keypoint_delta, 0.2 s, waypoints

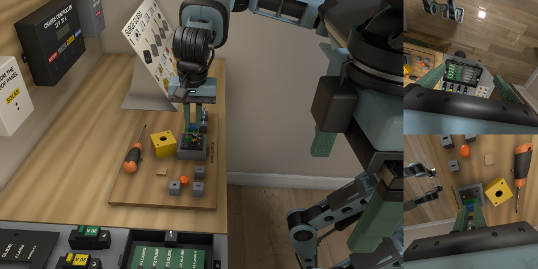R -12 465 639, 1 100 0, -100 1 4, 15. L 143 227 209, 0 100 0, -1 0 -100, 110. Base. Camera 578, 1 62 79, 100 -2 0

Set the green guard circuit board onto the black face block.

R500512500486500500515500499 L500500500 B499500500
